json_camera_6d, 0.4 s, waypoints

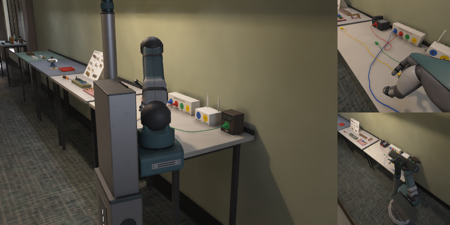R -144 -22 1968, -50 76 42, 57 -8 82, 23, tips 15 20 124, 15 73 125, 7 44 74. Base. Camera 683, 0 -96 -29
{"arm": {"position": [-0.144, -0.022, 1.968], "rotation": [-0.656, -0.642, 0.397, 0.570, -0.076, 0.818], "gripper": 0.023, "thumb": [0.015, 0.020, 0.124], "index": [0.015, 0.073, 0.125], "middle": [0.007, 0.044, 0.074]}, "base": [0.000, 0.000, 0.000]}

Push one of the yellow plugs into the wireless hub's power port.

{"arm": {"position": [-0.082, 0.036, 2.023], "rotation": [-0.504, -0.750, 0.429, 0.695, -0.057, 0.716], "gripper": 0.023, "thumb": [0.015, 0.020, 0.124], "index": [0.015, 0.073, 0.125], "middle": [0.007, 0.044, 0.074]}, "base": [0.000, 0.000, 0.000]}
